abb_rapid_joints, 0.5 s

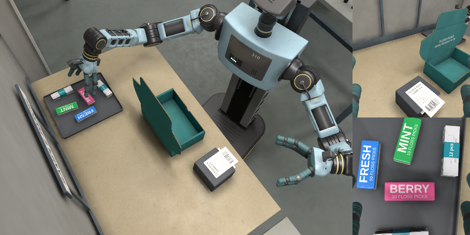R joints 55 43 -13 73 40 -94 95, 629 -465 104, 49 -7 -87, -14 -99 0, 112, tips 19 -66 131, 19 66 131, -19 66 131, -19 -66 131. L joints 31 55 24 100 -67 88 -116, 470 338 316, 54 -81 -24, -82 -57 8, 112, tips 19 66 131, 19 -66 131, -19 -66 131, -19 66 131. Torso joints 553. Base. Camera 938 280 1133, -39 -29 -87, -66 75 5
T_ROB_R: MoveAbsJ [54.7,42.6,-12.8,73.1,39.7,-93.7,94.5], vmax, fine, tool0;
T_ROB_R: g_MoveTo 111.7;
T_ROB_R: Set_thumb [18.6,-65.9,131.1];
T_ROB_R: Set_index [18.6,65.7,131.2];
T_ROB_R: Set_middle [-18.6,65.8,131.1];
T_ROB_R: Set_ring [-18.6,-65.9,131.1];
T_ROB_L: MoveAbsJ [30.7,55.5,23.5,100.1,-67.0,87.8,-115.9], vmax, fine, tool0;
T_ROB_L: g_MoveTo 111.7;
T_ROB_L: Set_thumb [18.6,66.1,131.0];
T_ROB_L: Set_index [18.6,-66.2,131.0];
T_ROB_L: Set_middle [-18.6,-66.2,131.0];
T_ROB_L: Set_ring [-18.6,66.2,131.0];
Set_torso [553.3];
Set_base [0.0,0.0,0.0];

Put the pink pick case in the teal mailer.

T_ROB_R: MoveAbsJ [42.6,45.0,-7.0,83.1,40.6,-85.1,97.3], vmax, fine, tool0;
T_ROB_R: g_MoveTo 98.6;
T_ROB_R: Set_thumb [18.6,-56.1,131.9];
T_ROB_R: Set_index [18.6,53.7,132.6];
T_ROB_R: Set_middle [-18.6,53.7,132.6];
T_ROB_R: Set_ring [-18.6,-53.8,132.6];
